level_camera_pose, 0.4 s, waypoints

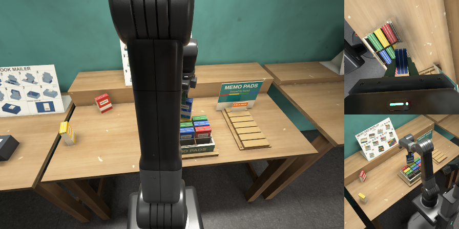R 54 459 571, 1 100 3, 28 -3 96, 30. Base. Head -6 44. Camera 698, 0 70 72, 100 0 0
R514615393501600503528497596030 B500500500 E500500

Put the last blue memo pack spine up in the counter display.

R497617359499600505489495599024
